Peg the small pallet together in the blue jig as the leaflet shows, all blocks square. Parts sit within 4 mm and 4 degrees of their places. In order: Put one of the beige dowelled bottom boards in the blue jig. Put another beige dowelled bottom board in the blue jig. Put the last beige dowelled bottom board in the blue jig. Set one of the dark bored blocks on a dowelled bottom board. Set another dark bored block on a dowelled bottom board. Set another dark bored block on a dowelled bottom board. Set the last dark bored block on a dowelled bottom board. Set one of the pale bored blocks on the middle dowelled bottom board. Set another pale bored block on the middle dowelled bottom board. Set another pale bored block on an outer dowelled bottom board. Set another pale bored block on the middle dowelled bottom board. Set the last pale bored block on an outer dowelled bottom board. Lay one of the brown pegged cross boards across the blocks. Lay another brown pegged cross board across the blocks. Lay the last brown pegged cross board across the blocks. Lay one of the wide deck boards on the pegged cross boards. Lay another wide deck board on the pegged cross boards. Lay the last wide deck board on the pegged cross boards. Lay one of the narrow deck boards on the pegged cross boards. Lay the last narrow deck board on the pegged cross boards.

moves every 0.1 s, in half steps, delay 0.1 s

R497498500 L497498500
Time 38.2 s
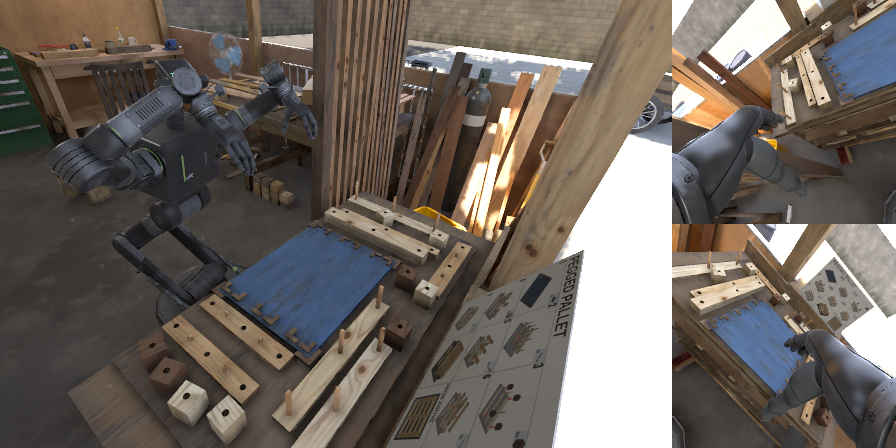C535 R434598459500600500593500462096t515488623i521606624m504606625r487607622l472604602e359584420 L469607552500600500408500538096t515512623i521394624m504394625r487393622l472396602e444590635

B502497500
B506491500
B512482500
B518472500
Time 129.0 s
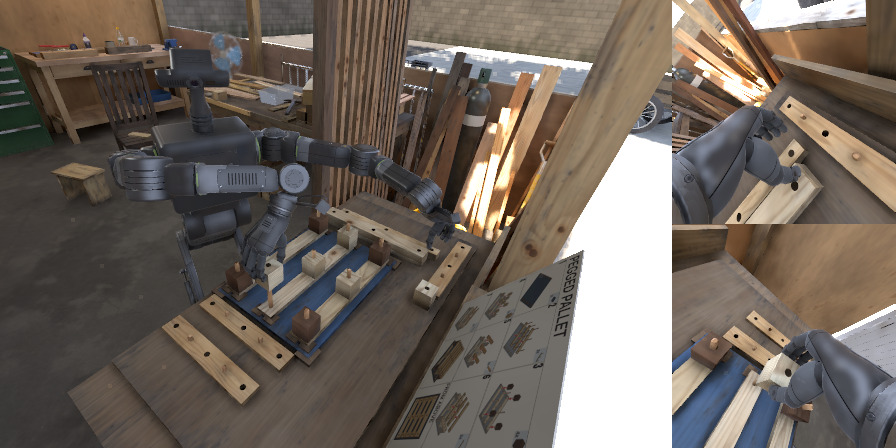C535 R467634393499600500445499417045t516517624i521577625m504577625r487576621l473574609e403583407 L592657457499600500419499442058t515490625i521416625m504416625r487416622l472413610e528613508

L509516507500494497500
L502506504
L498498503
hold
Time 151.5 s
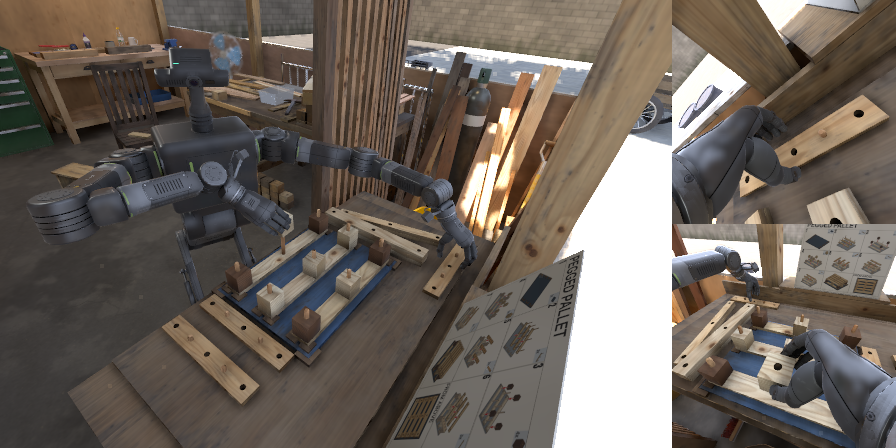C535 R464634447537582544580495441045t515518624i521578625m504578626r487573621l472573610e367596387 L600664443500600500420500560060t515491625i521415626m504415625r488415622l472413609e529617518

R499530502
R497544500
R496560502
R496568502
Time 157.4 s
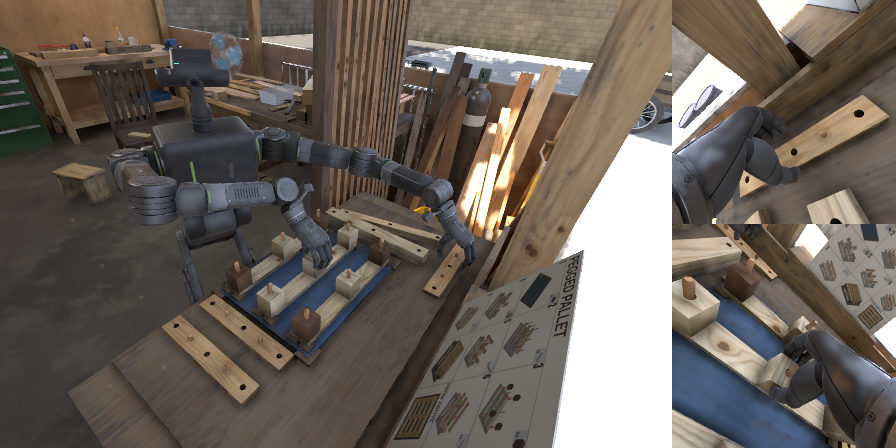C535 R493657431500600500586500448045t515517625i521577626m504577626r487576622l473573609e403594403 L600664443500600500420500560060t515491625i521415626m504415625r488415622l472413609e529617518

Rt501521496i500490498m500493498
R499498502501504498500t501520496 L497502500
R499498502501506498500r500496499e504512501 L496510499
R499498502500510500500t501522495e510522503 L496522499500502500500
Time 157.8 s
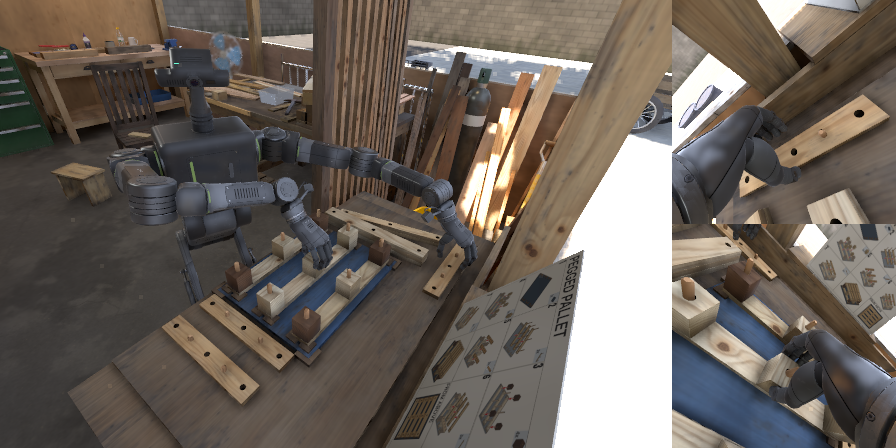C535 R493657431500600500585500447045t515517625i521577625m504577625r487576622l473573609e403595403 L600664443500600500420500560060t515491625i521415626m504415625r488415622l472413609e529617518

R499498502500510500500t501523495i500490498e510524503 L494530501
R499500502500510500500i500489498e506516502 L494530501
Re508512503 L497518500
L497510500t500495500i500505500m500506500r500505500l500506500
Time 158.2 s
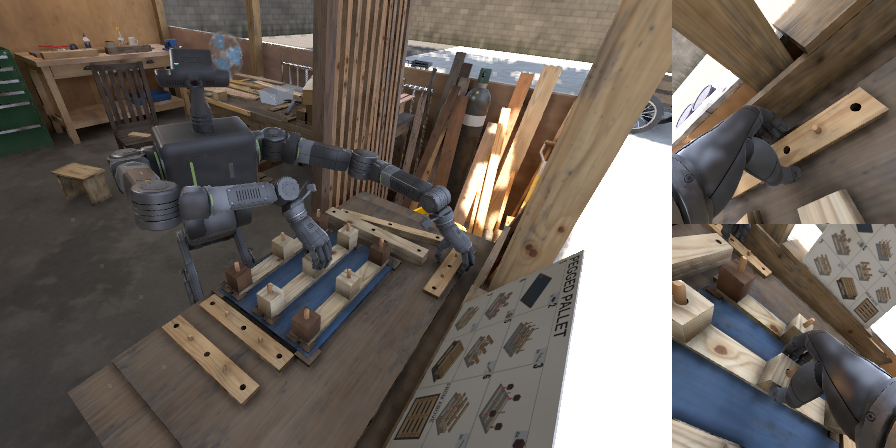C535 R493657431500600500582500442045t515517624i521577625m504576625r487576622l473573609e404598404 L600670443500600500421500561060t515491625i521415626m504415625r488415622l472413609e529620518

L499502502t500489500i500510500m500511500r500511500
Lt500495500i500502500m500501500r500506500l500505500
Lt501482497i500508499m500504499r500505500l500505500
L496496502t502468492i500515497m500508498r500505499
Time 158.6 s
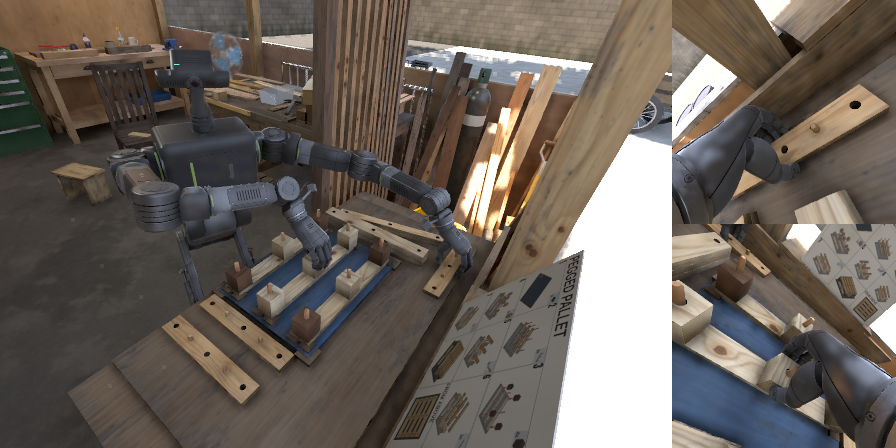C535 R493657431500600500581500442045t515517624i521577625m504577625r487576622l473573609e404599404 L600671443500600500421500561047t515483625i521422626m504421625r488422622l473421609e529620517

Lt503461487i499521495m500512497r500506499
L496494499t503464488r500507499
L497492500t502464488i500522495m501513497l500504500
L497484500t501467490i500521496m501512498r501506499
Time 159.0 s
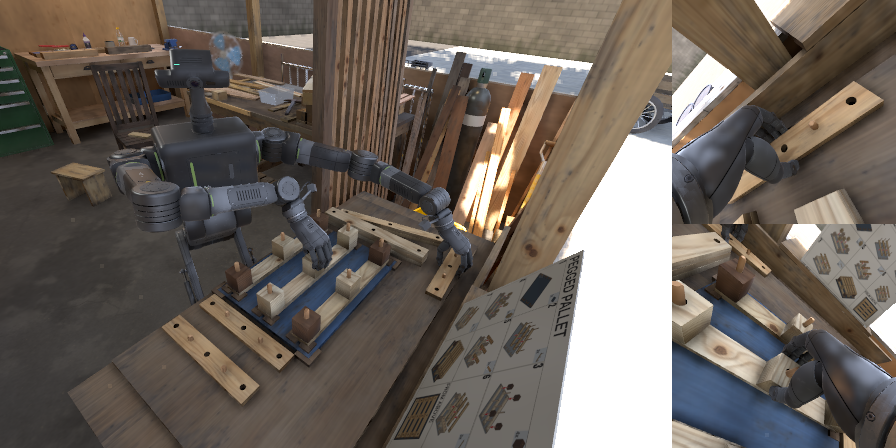C535 R493657431500600500581500442045t515517624i521577625m504577625r487576622l473573609e404599404 L600671443500600500421500561044t517481624i520422625m504422625r487423622l472423609e529620518

L497472500t500471492i500517497m501510498
L497462500t499475493i500515497m500509498r501505499
L496458502t498479495i500512498m500507498r500504499
L496466502t498482496i500510498r500503499
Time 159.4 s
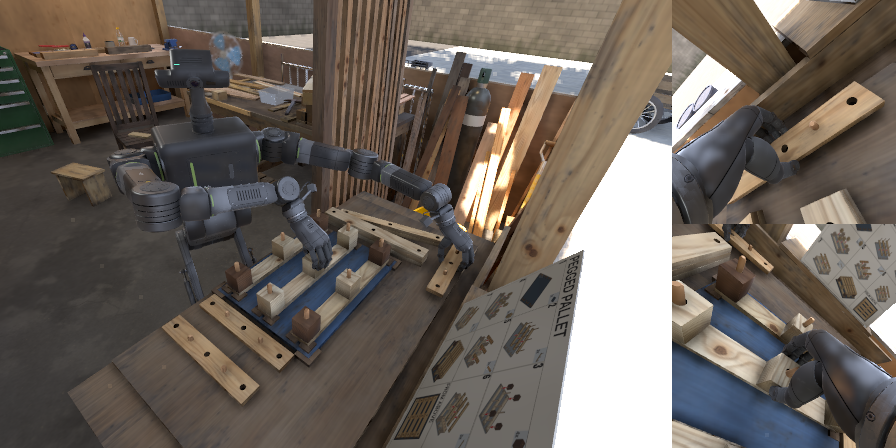C535 R493657431500600500581500442045t515517624i521577625m504577625r487576622l473573609e404599404 L600667443500600500421500561044t516482624i521422625m504423625r488424622l472427609e529619518

Lt498483497i500510499m500506499
L497492500t499483497i500509499m500505499
Lt499480496i500510499m500506499
Lt500478495i500511498
